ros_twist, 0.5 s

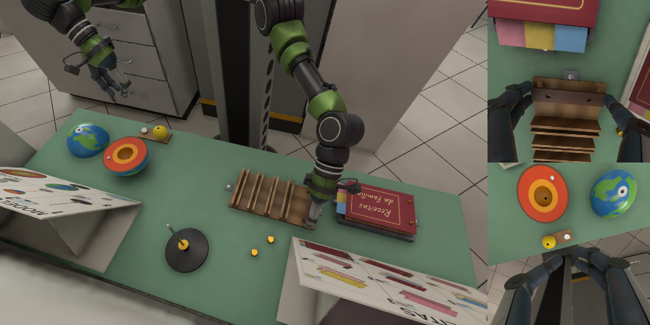R 354 -142 193, 0 0 -100, 0 -100 0, 17, tips 0 -18 145, 12 16 146, -12 16 146. L 359 451 30, 0 -1 -100, 98 18 0, 105, tips 0 61 145, 12 -61 147, -12 -61 147. Base. Camera 684 419 653, -49 -26 -83, -45 89 -1

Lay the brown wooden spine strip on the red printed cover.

right_twist: {linear: {x: 0.000, y: 0.000, z: 0.000}, angular: {x: 0.00, y: 0.00, z: 0.00}}
right_gripper: {position: 0.017}
right_thumb: {thumb_x: 0.000, thumb_y: 0.000, thumb_z: 0.000}
right_index: {index_x: 0.000, index_y: 0.000, index_z: 0.000}
right_middle: {middle_x: 0.000, middle_y: 0.000, middle_z: 0.000}
left_twist: {linear: {x: -0.016, y: 0.042, z: 0.082}, angular: {x: 0.00, y: 0.00, z: 0.00}}
left_gripper: {position: 0.090}
left_thumb: {thumb_x: 0.000, thumb_y: 0.000, thumb_z: 0.000}
left_index: {index_x: 0.000, index_y: 0.000, index_z: 0.000}
left_middle: {middle_x: 0.000, middle_y: 0.000, middle_z: 0.000}
cmd_vel: {linear: {x: 0.000, y: 0.000}, angular: {z: 0.000}}
